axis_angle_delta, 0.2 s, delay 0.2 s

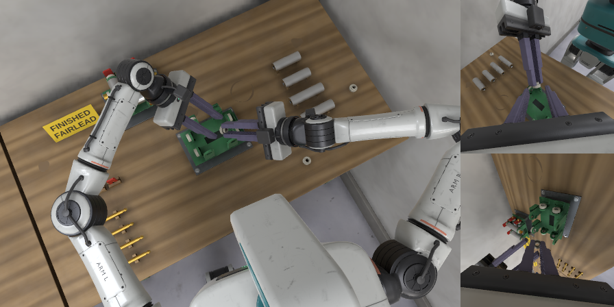R 472 -29 177, 45 65 -62, -84 7 -54, 14. L 493 3 184, -35 -51 -79, -82 57 0, 42. Base. Camera 187 57 1128, 23 -7 -97, -32 -95 -1

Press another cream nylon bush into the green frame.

right position: 0.0 0.0 0.0; gripper: 0.0
left position: -0.7 -1.3 -1.8; rotation: 0.44 -0.90 0.00 0.7
base: 0.0 0.0 0.0
